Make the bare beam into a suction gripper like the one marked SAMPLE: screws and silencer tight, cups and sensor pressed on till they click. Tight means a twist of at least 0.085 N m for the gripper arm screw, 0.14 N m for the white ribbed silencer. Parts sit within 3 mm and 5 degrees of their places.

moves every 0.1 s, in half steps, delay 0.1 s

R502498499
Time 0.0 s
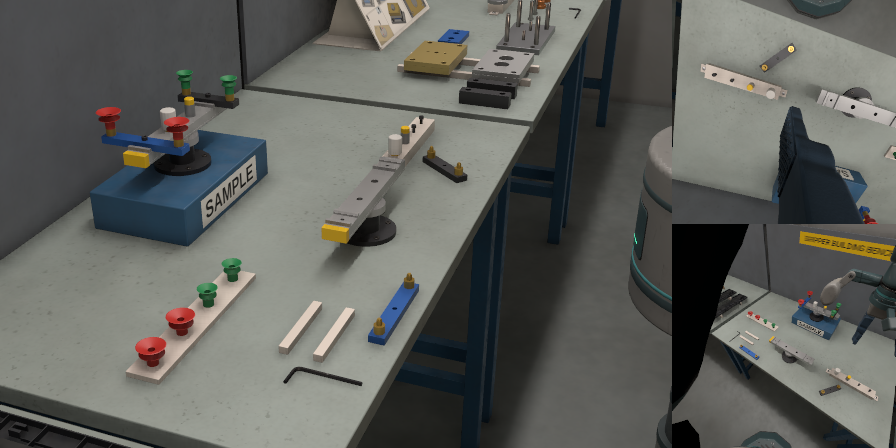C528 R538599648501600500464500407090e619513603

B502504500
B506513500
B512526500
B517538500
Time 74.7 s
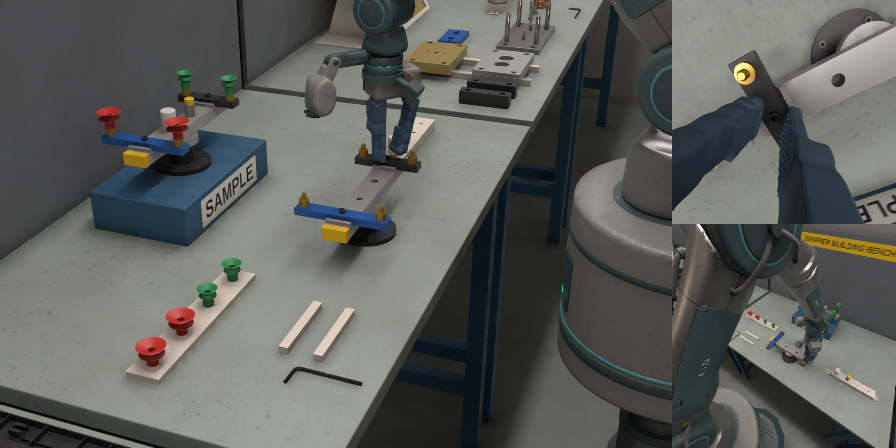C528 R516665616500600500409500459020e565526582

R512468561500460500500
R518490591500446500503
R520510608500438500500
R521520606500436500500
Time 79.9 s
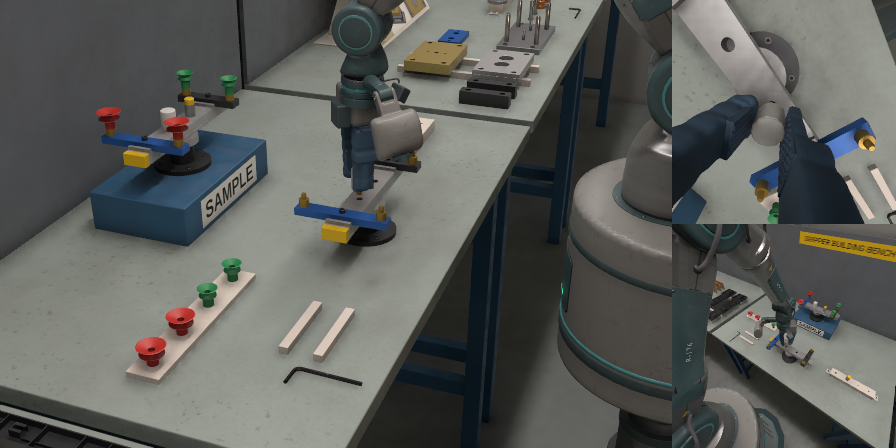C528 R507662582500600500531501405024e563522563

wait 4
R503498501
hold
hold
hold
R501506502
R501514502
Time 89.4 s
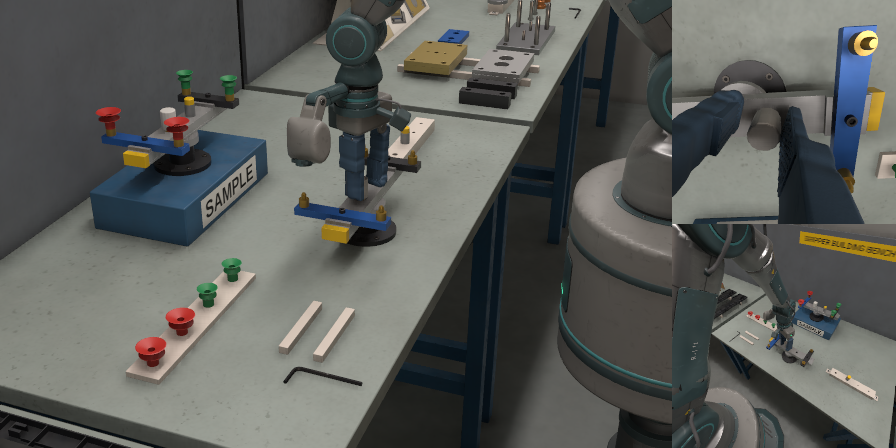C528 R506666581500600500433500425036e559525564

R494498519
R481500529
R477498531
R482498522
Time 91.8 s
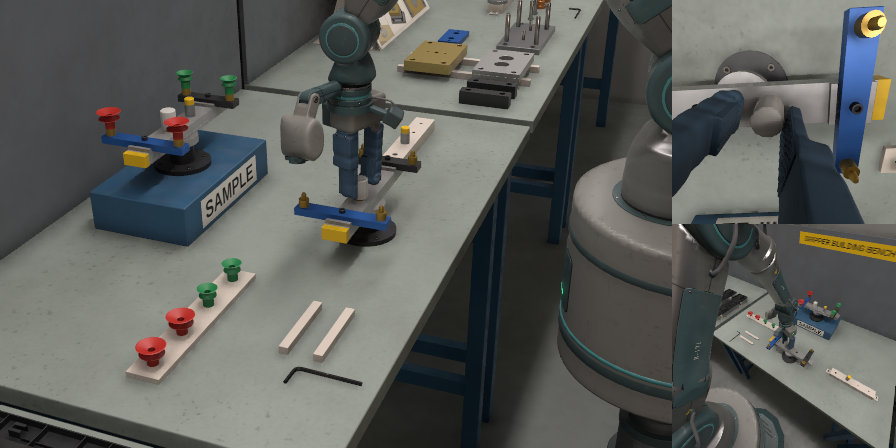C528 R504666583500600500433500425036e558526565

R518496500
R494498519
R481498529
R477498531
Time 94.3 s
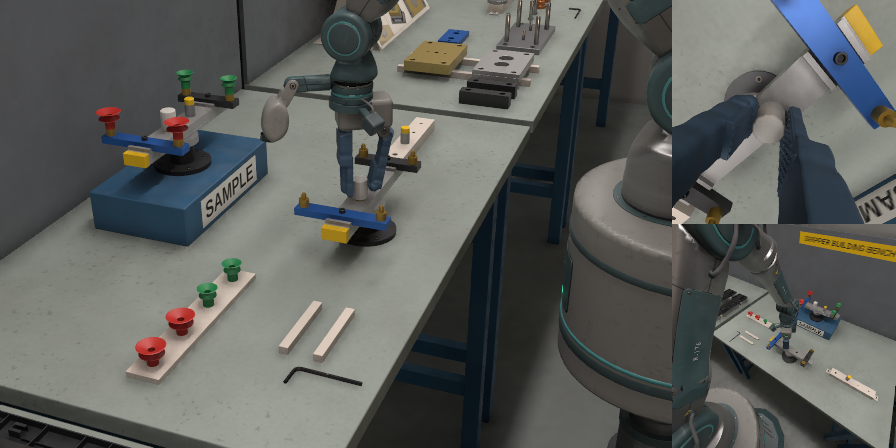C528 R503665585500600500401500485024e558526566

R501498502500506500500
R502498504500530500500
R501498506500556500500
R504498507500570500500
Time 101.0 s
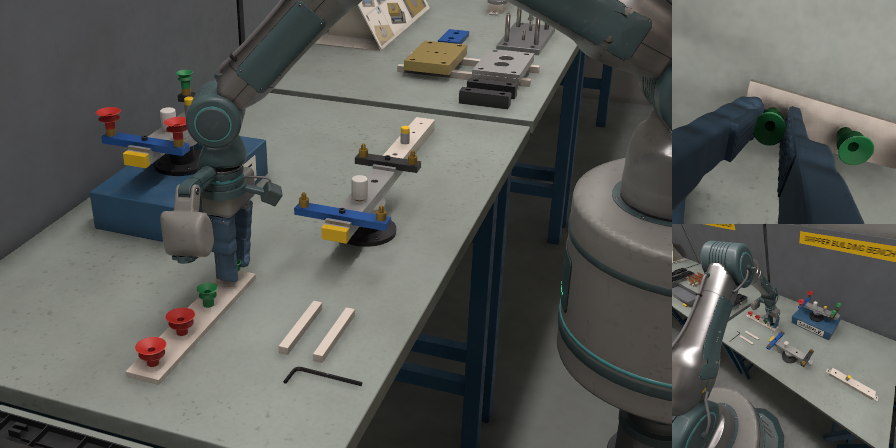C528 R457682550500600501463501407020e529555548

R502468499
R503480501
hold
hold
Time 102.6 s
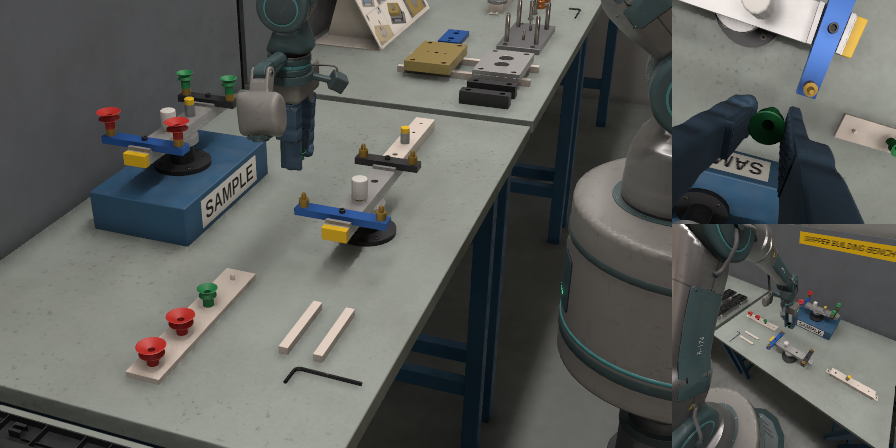C528 R482652584500600503463503407025e553529561

R577484603505500497500
R575492599
R571500595504500498500
R563512583504500498500
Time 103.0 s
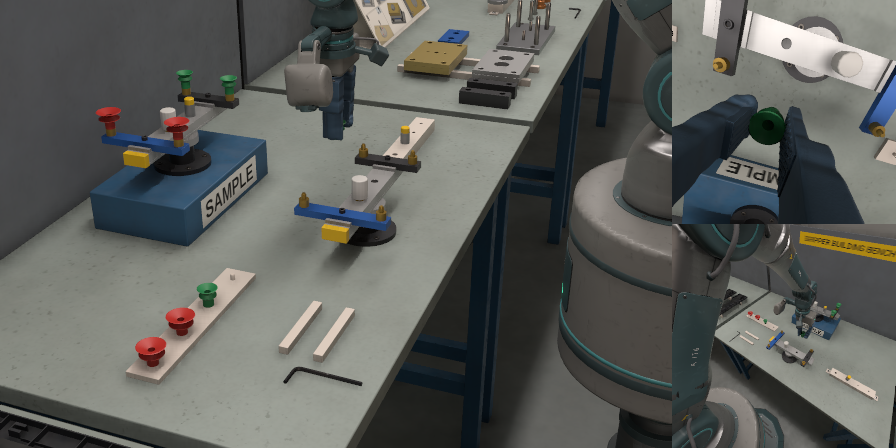C528 R498649605500600505463505407025e563524570

R550524567
R532530542
R519532522
R508520507
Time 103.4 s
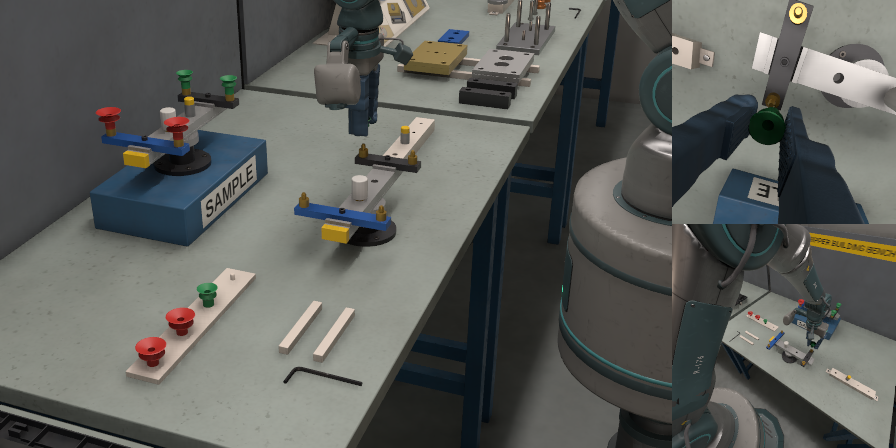C528 R507655618501600506463506407025e566524577

hold
hold
hold
hold
hold
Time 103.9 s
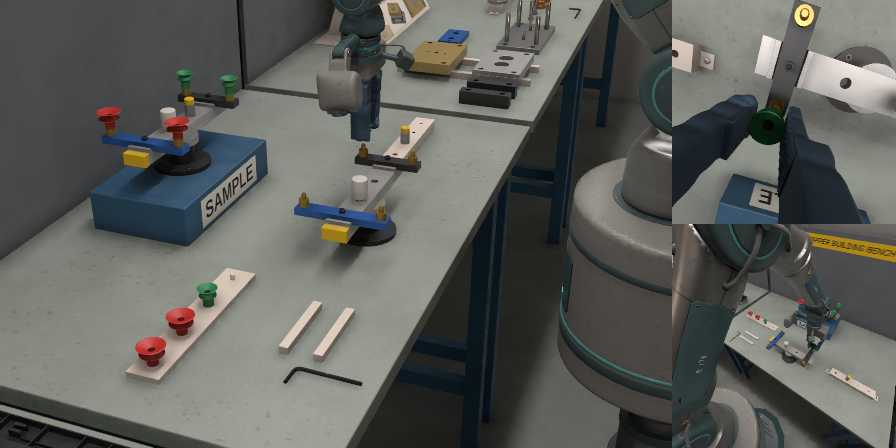C528 R508657618501600506463506407025e565525578

R501498497
R500498496
hold
hold
hold
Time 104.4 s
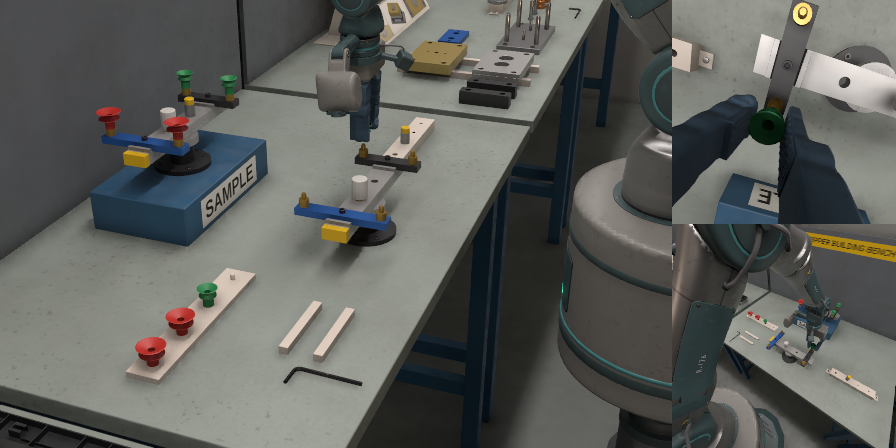C528 R507657618501600506463507407025e564525578

R502504499502500499500
R502512499
R501516497
R503516496
R504514498
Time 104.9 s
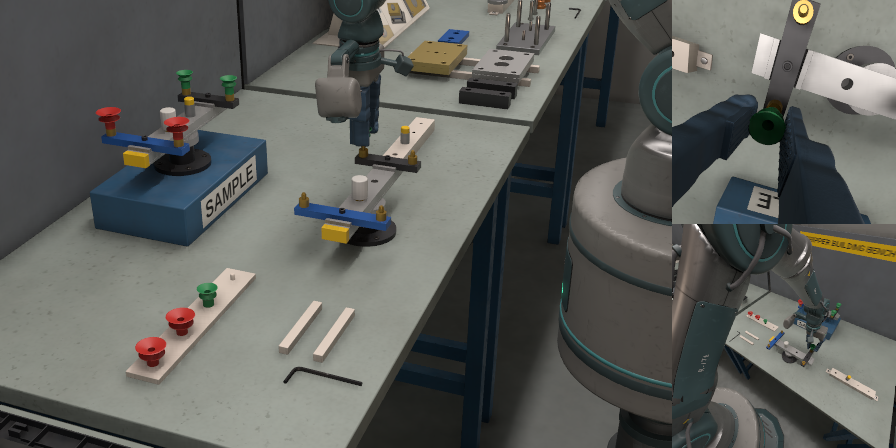C528 R507659618502600507463507407025e563527578

R502514499
R502516499
R502522499
R502522499
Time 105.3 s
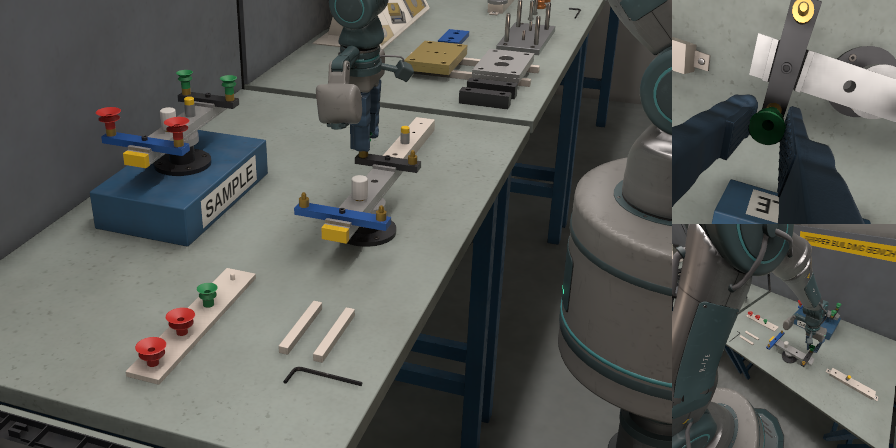C528 R507661618502600508463508407025e562527579

hold
R501514497
R501508497
R501500497
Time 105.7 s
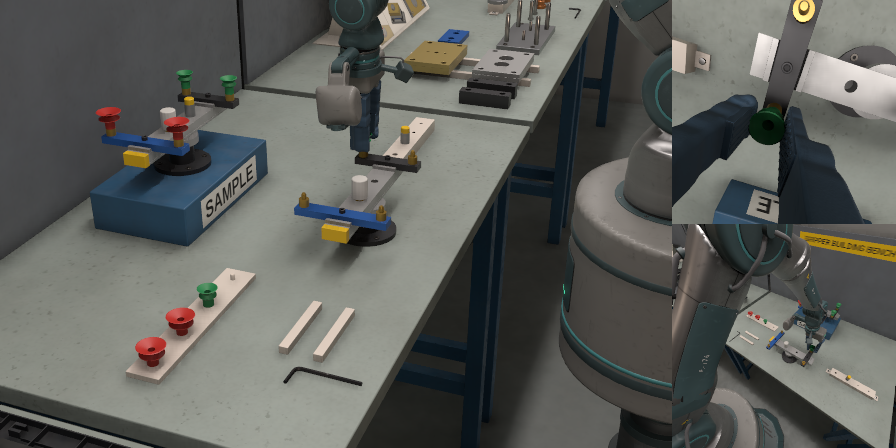C528 R507661618502600509463509407025e562528579

R501494497
hold
hold
R501492497498500501517
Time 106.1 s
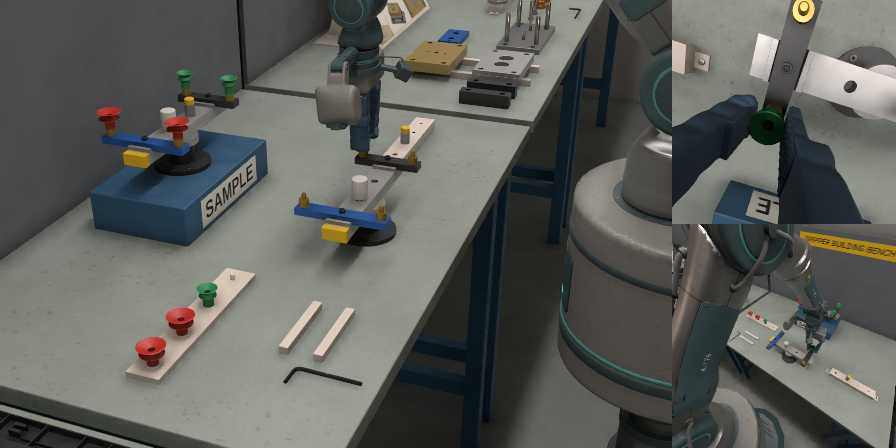C528 R507661618502600508463508407025e562527579

hold
hold
hold
hold
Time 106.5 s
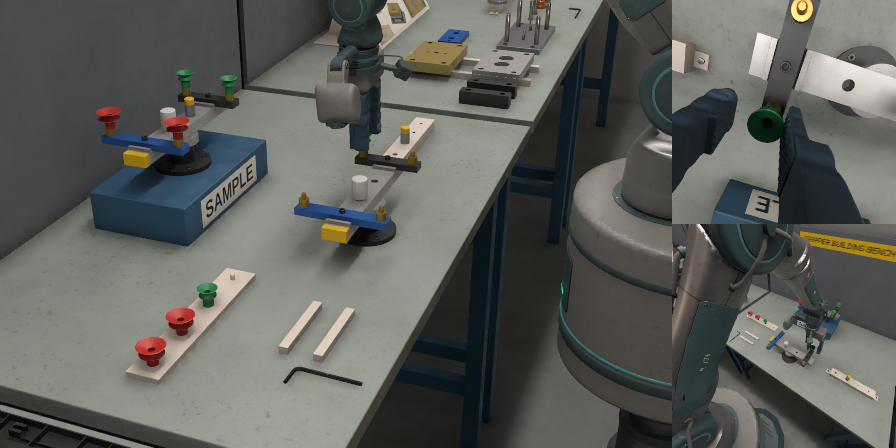C528 R507661618502600508463508407042e562527579

R500498496
R501496493
R501496493
hold
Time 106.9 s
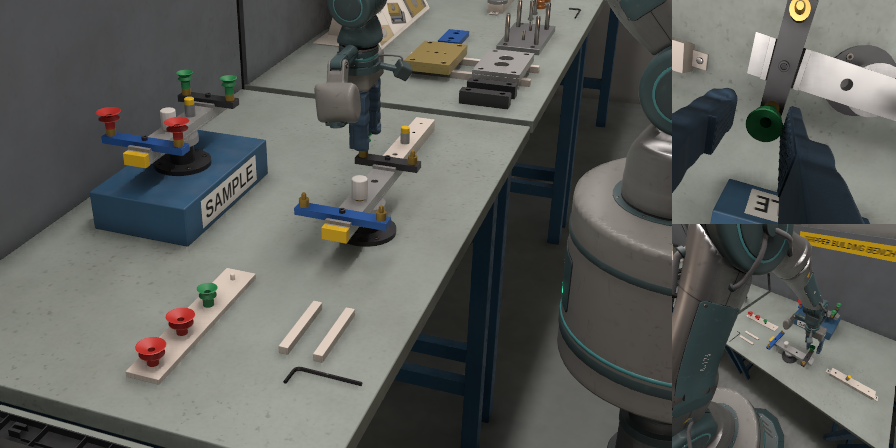C528 R507660617502600507463507407042e562527578

hold
hold
R501472497
R496448491
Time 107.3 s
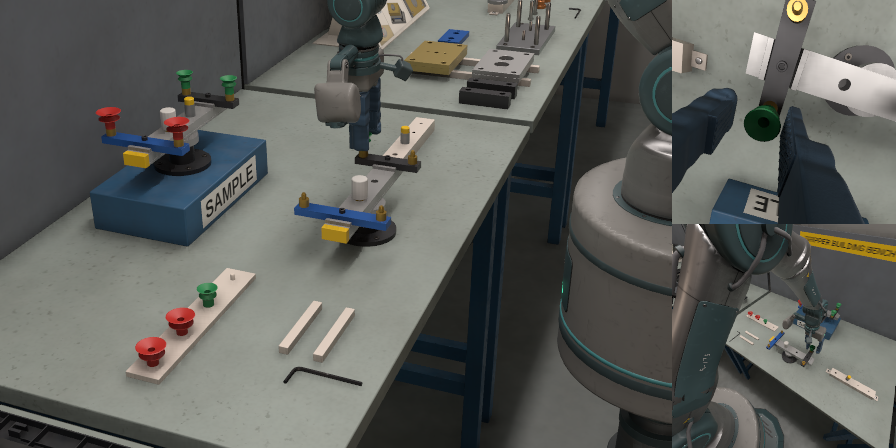C528 R507660617502600507463507407042e562527578

R475444459
R451460422498500501500
R434480397
R428496390496500500500
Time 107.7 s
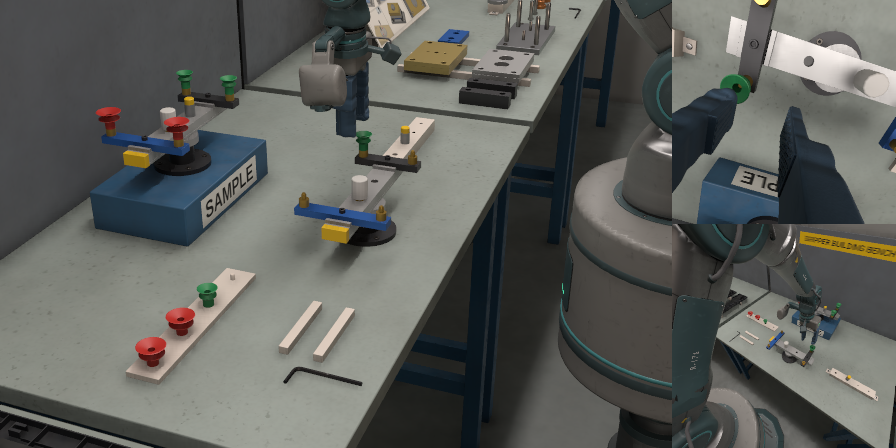C528 R500650606501600507463507407042e564523572

R428508388
R430514389496500502500
R430516389495500503500
R430518389
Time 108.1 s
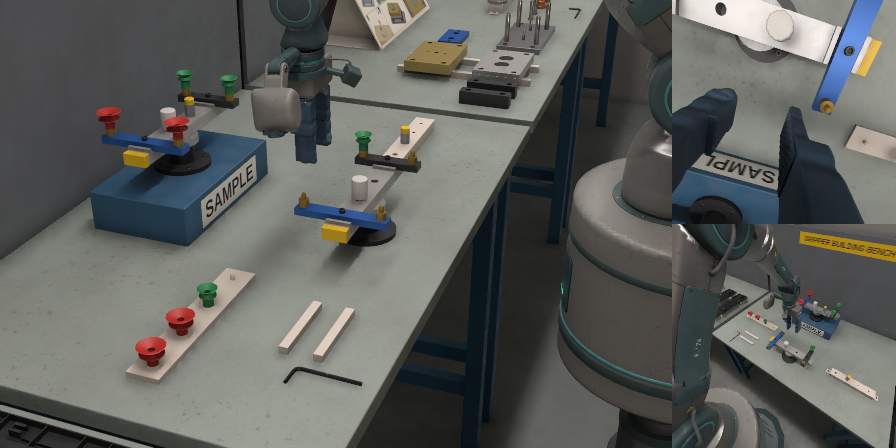C528 R484652583502600505463506407042e556527563

R429524392495500503500
R429528392
R432530393496500502500
R432534393495500503500
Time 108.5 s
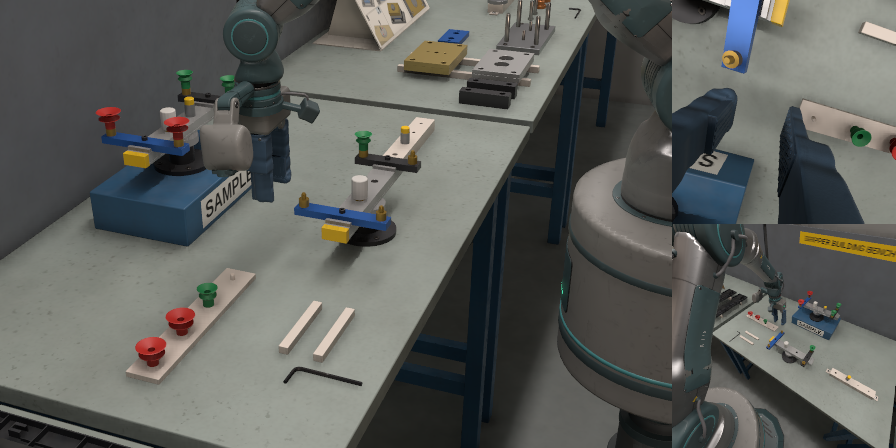C528 R469658560501600503463503407042e545534553

R435540398
R438544406495500503500
R447548419
R458548438
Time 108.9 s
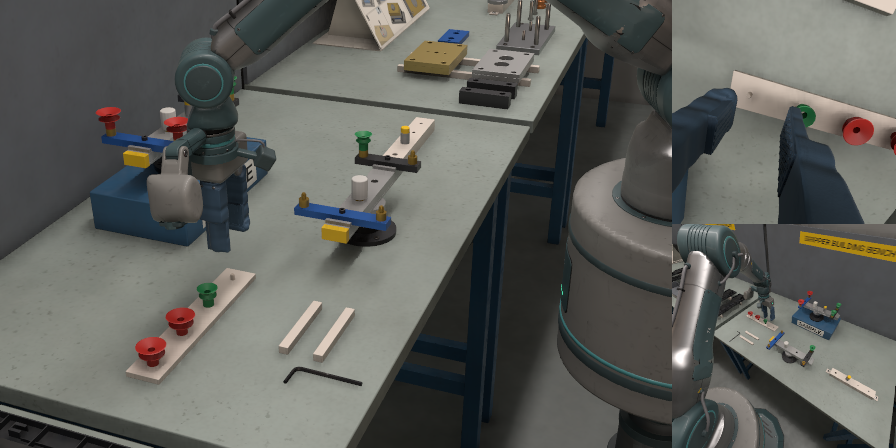C528 R454666539501600501463501407042e534547543

R474544460
R487538478
R496522493
hold
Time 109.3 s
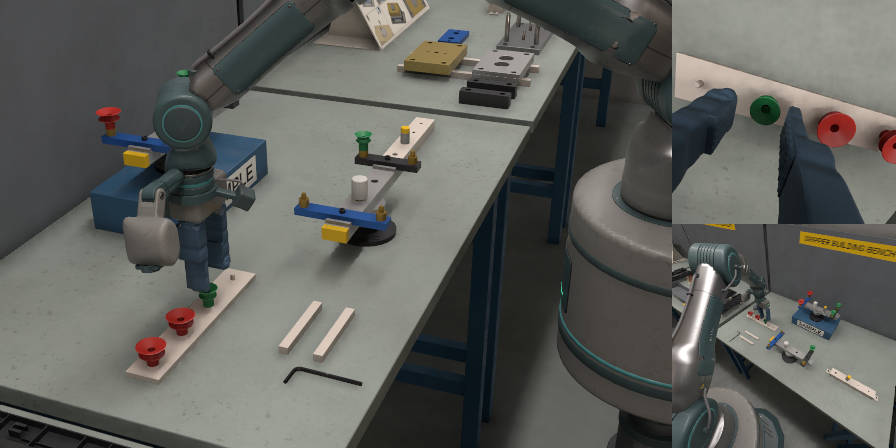C528 R449676531501600500463501407042e528557538

hold
hold
hold
R502498504
R503498505
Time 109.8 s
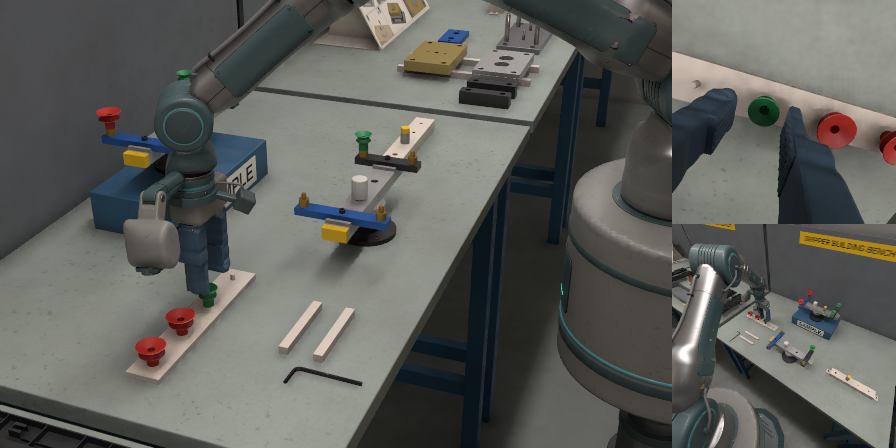C528 R449676531500600500463500407042e528557538

R504496505
hold
R503496501
hold
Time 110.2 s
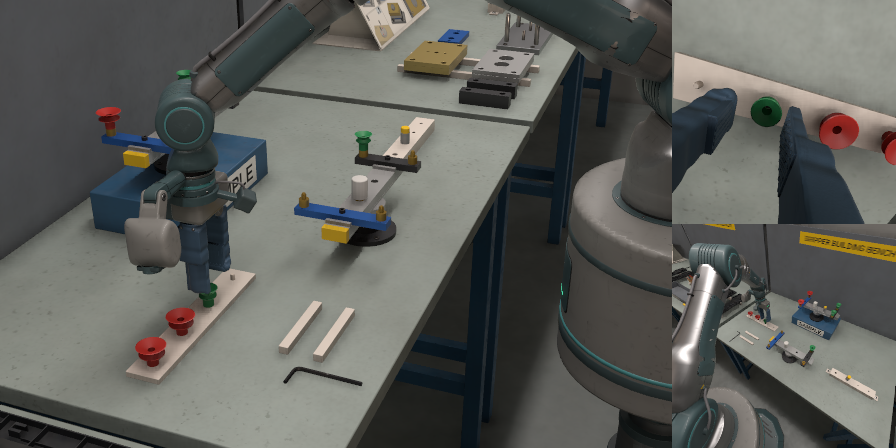C528 R449676531500600500463500407042e528557538

R503508501
R501524502
R501534502
R501530502
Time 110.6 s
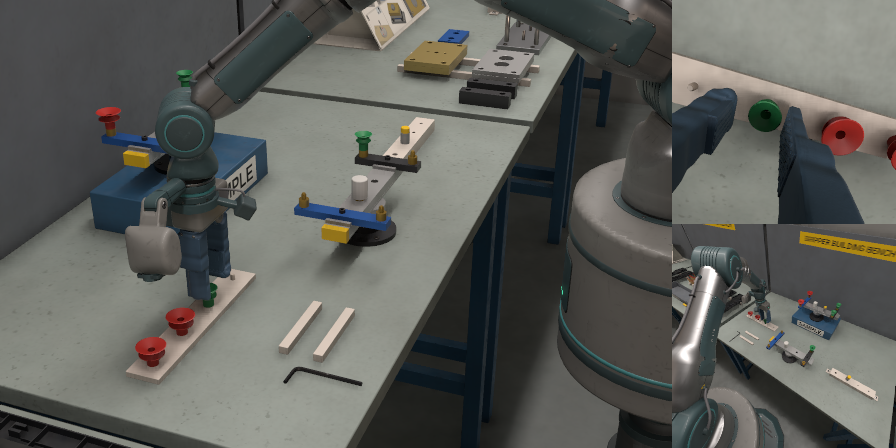C528 R449680531500600500463500407042e527559538

R505518502500500500490
R505504506
R506498508
hold
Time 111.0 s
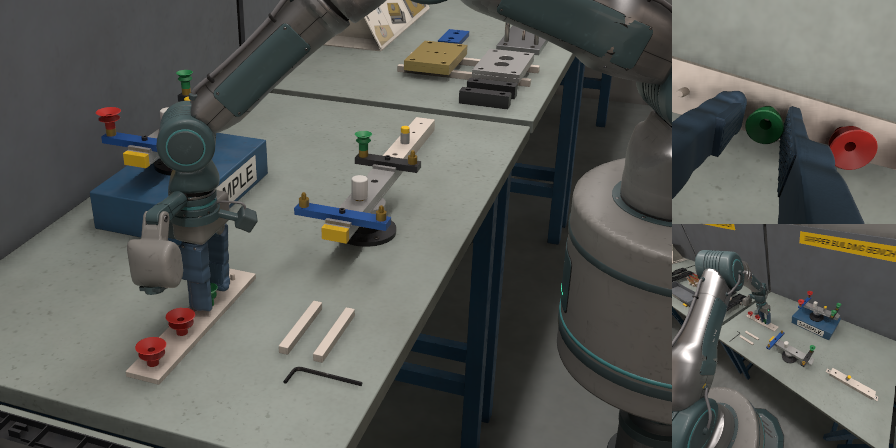C528 R449683532500600500463500407032e526562538

hold
R503498501500500500468
hold
hold
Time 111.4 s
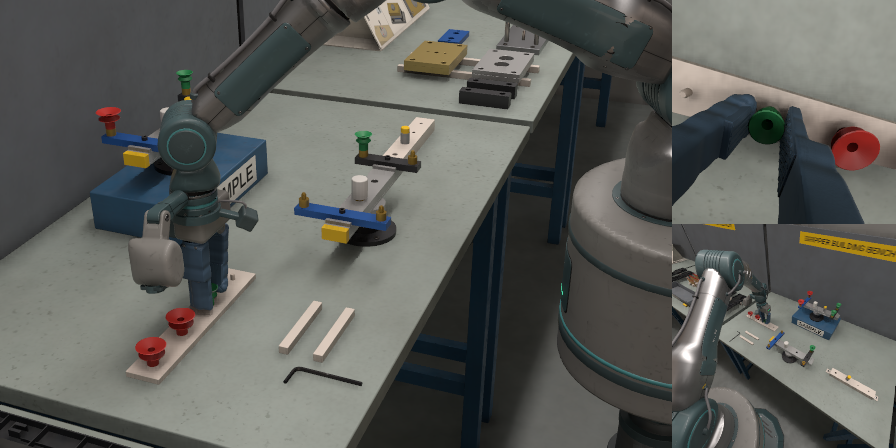C528 R450683532500600500463500407024e526561538

hold
R502496499
R501486497
R501474497
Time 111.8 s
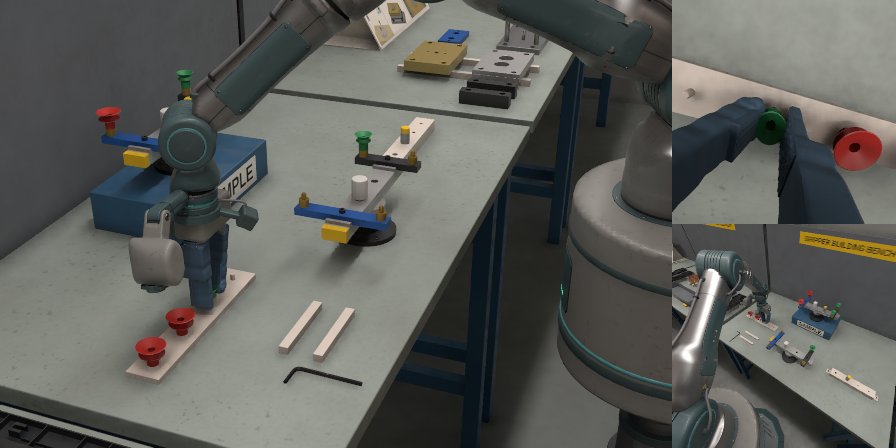C528 R450683533501600500463501407019e526561538

R502466499
R502466499
R503480501
hold
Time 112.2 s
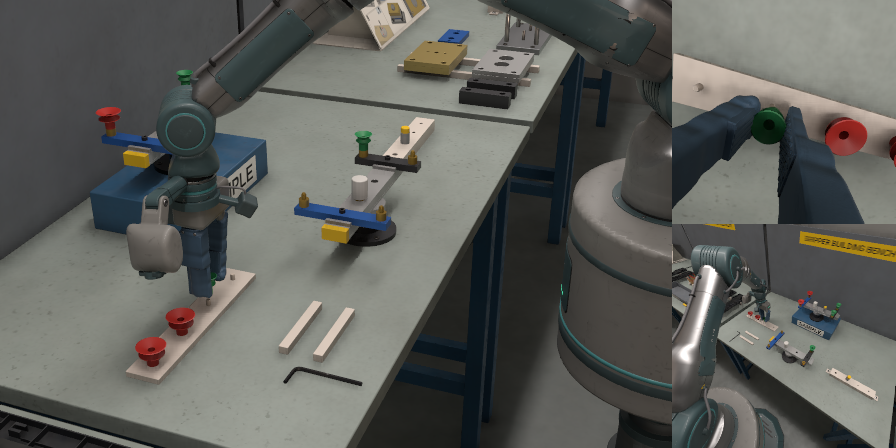C528 R450678532500600500463500407023e527558538

hold
hold
R511472508
R523446520
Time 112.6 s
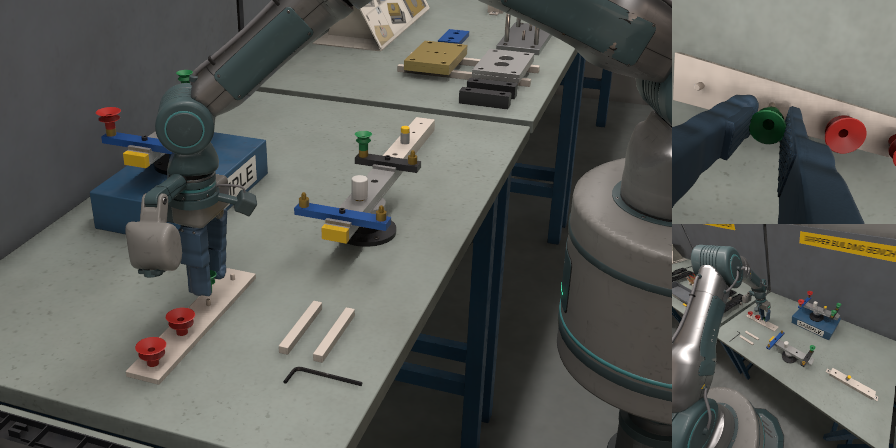C528 R450677532500600500463500407024e527558538

R546430544
R567430565502500499500
R582436580504500498500
R590446588
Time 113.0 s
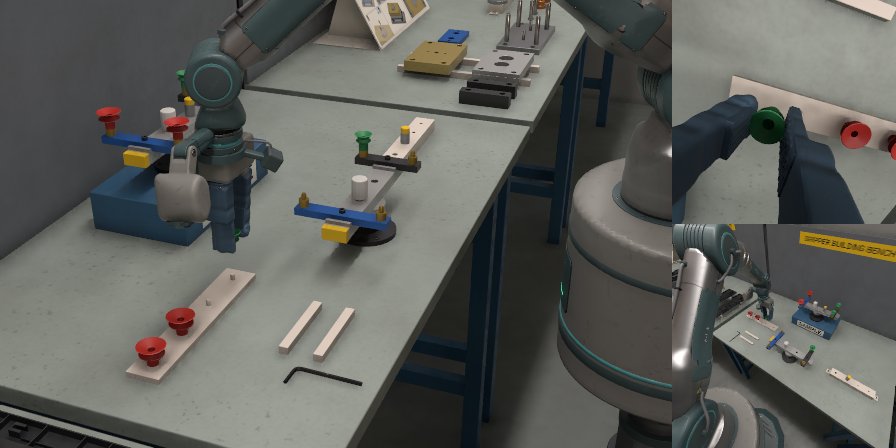C528 R460664543499600500463500407025e536545543

R592456593503500496500
R596460596505500496500
R598466595
R598470595
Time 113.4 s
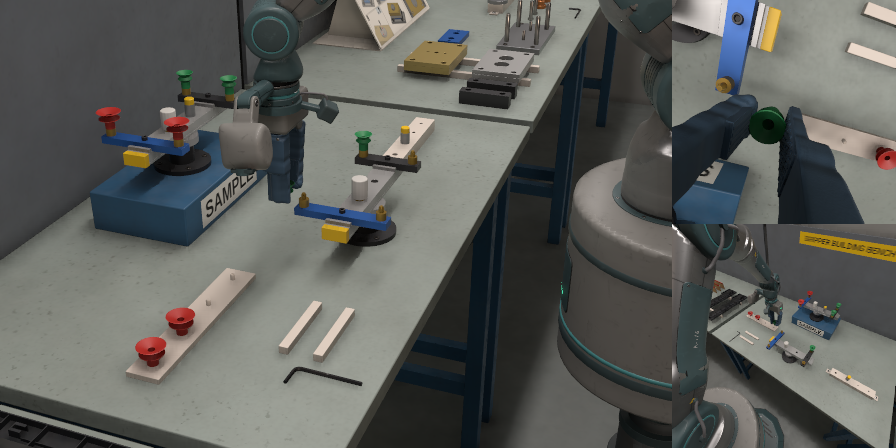C528 R479655562500600502463502407025e550530552

R597476597503500496500
R597480597505500496500
R598484597
R599488598504500498500
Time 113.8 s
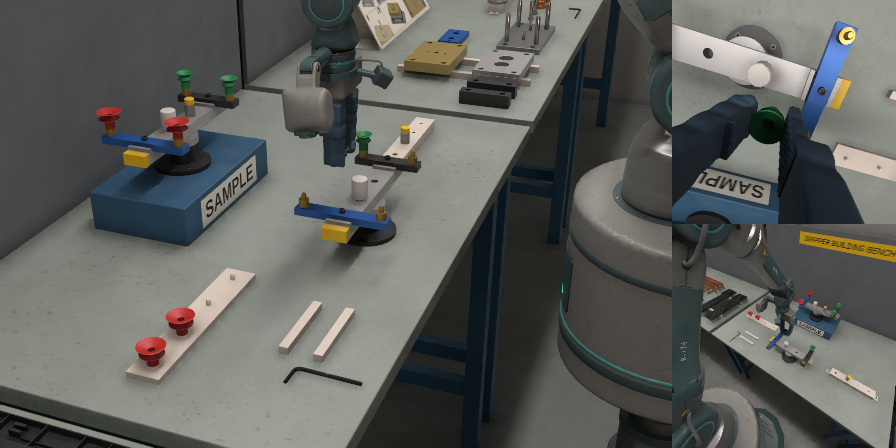C528 R499650582501600503463504407025e564521560

R598496597504500498500
R595504594505500497500
R582514582
R568522567
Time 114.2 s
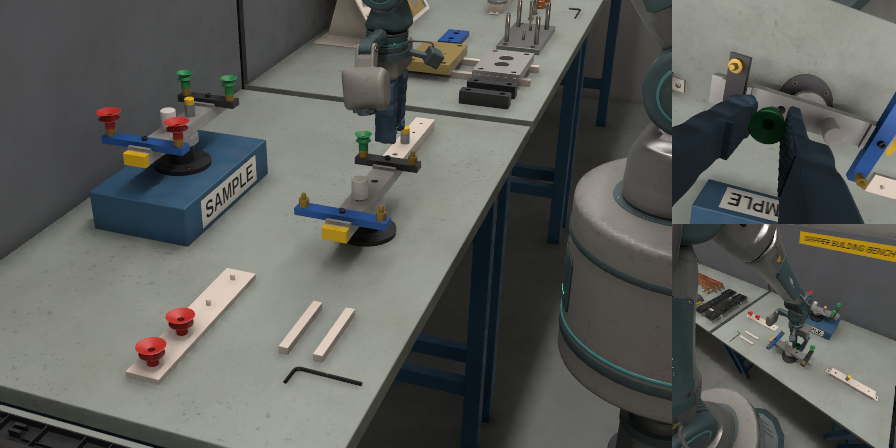C528 R519650602501600505463505407025e575516567

R546530544
R528532524
R512520510
hold
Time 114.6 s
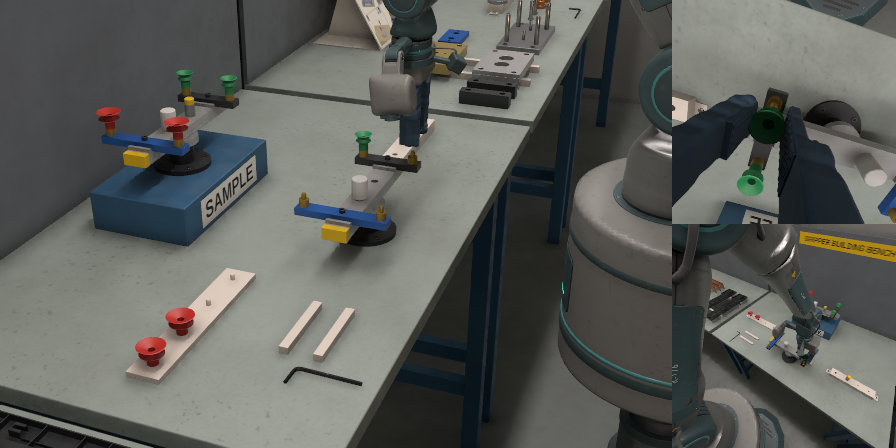C528 R528656610502600506463506407025e576517573

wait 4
R501498497
hold
R501498497
R501498497
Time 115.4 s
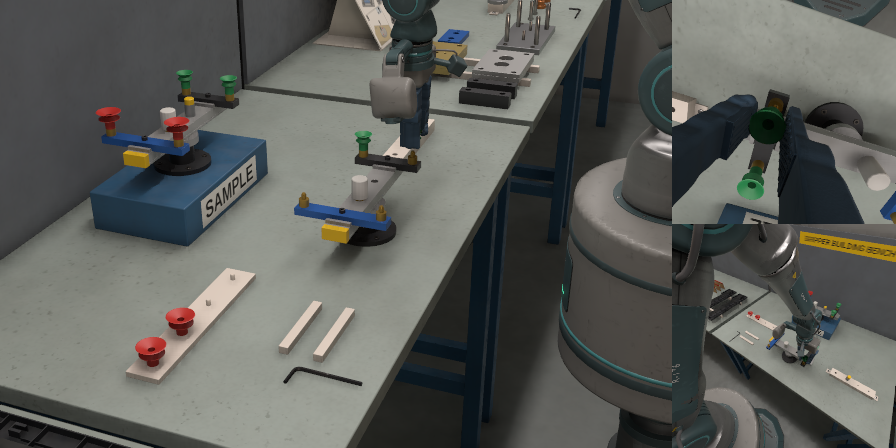C528 R528657610502600506463506407025e576518573

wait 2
R501508497
R501516497502500499500
R502522499
R502522499
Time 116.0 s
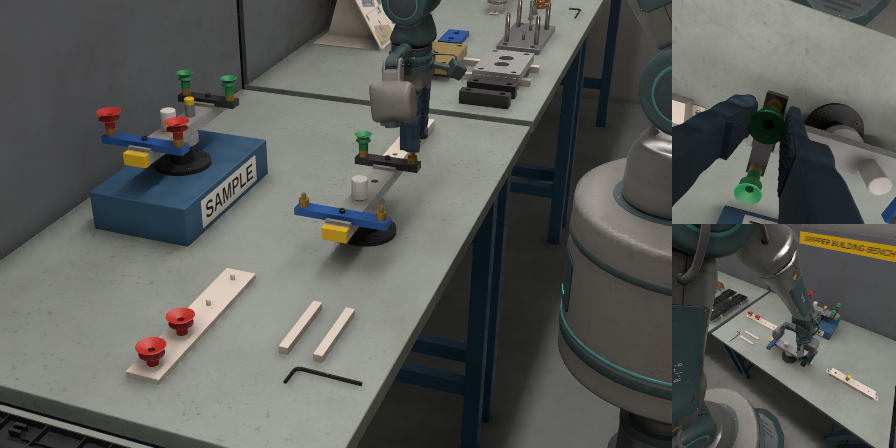C528 R528659610503600506463507407025e574518574

R504522498
R502520499
R502522499
hold
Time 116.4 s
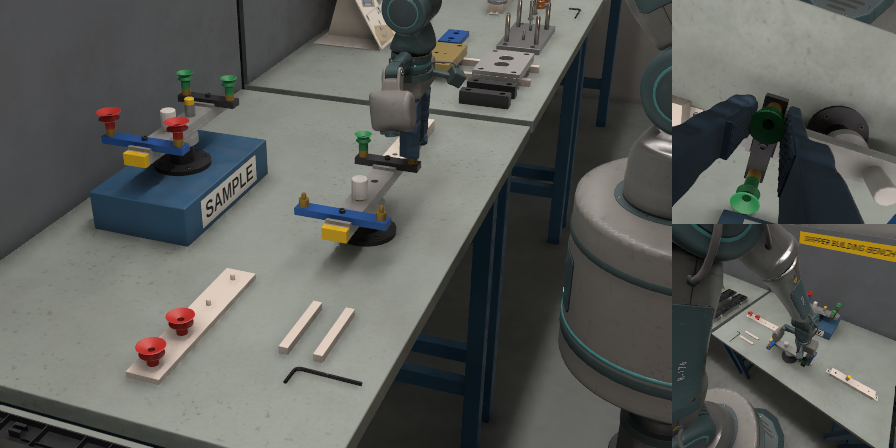C528 R528661610503600508463508407025e572520575

R501514497
R503506496
R503500496
R503494496
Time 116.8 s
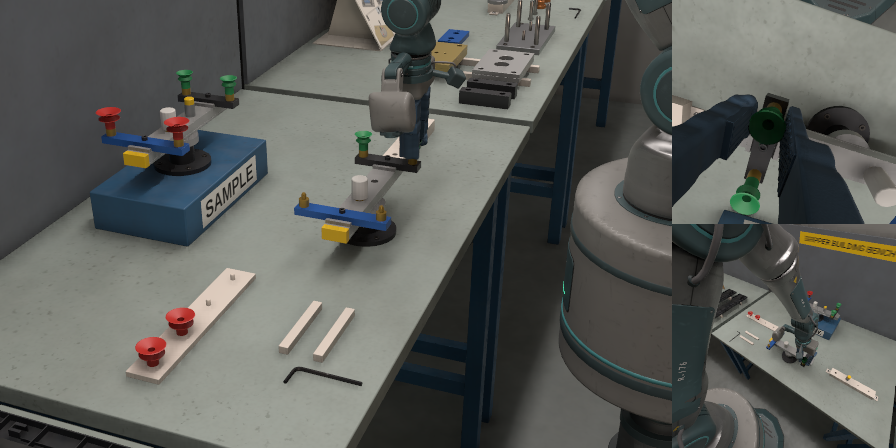C528 R528661610503600508463508407025e572520575

R503492496
hold
hold
R501492497498500501517
hold
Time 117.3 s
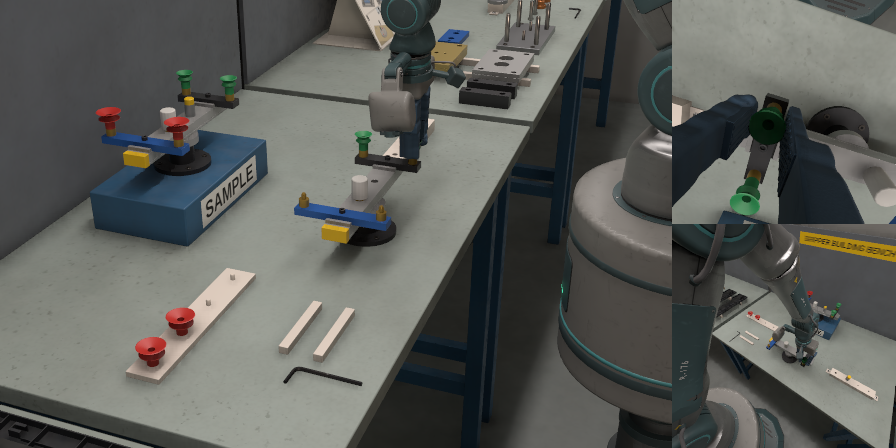C528 R528661610503600507463508407025e573519574

hold
R502494499
hold
hold
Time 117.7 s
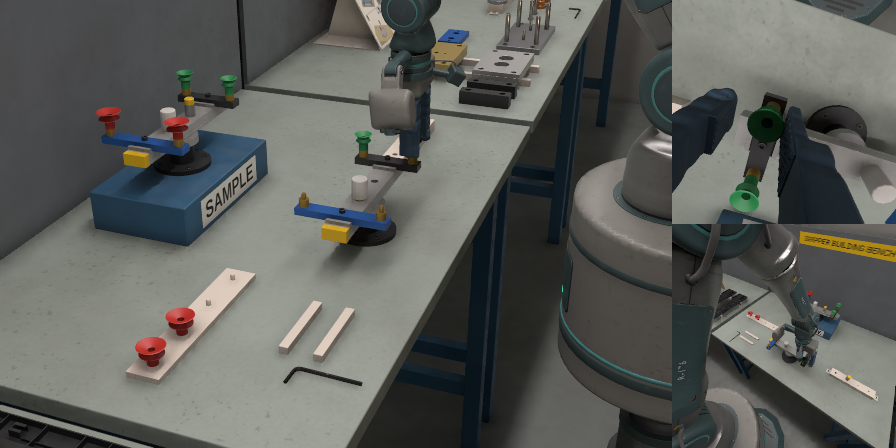C528 R528660610503600507463507407042e573519574

R501498497
R499496494
R498496492
hold
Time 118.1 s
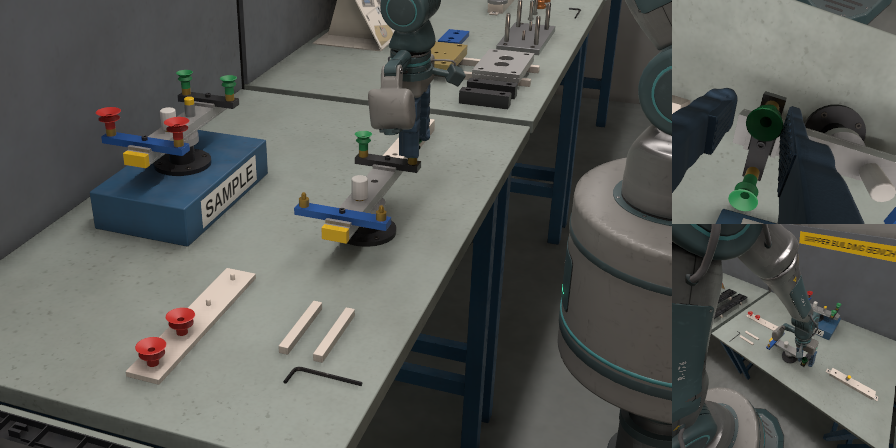C528 R527660609503600507463507407042e573519574

hold
hold
R502474499
R496450493
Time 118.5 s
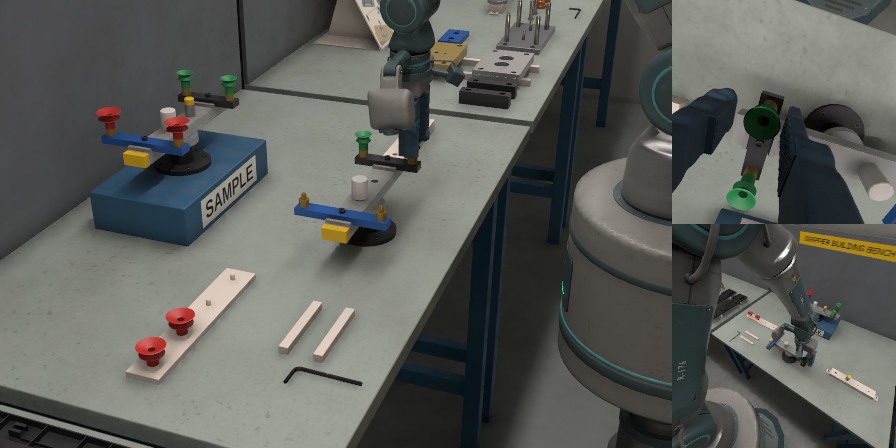C528 R527660609503600507463507407042e573519574

R473448464
R444462432498500501503
R423482411
R417496403496500500504
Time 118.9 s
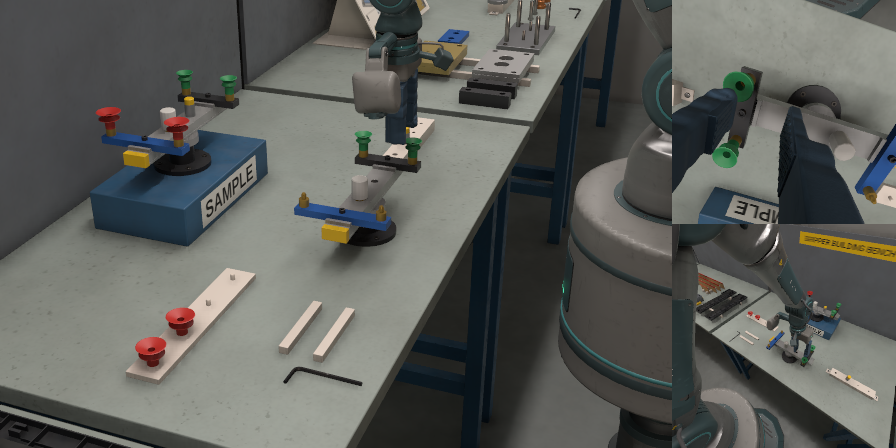C528 R519651600502600506463507407042e576516568

R416504401
R417508403496500502500
R417512403
R417516403496500502500
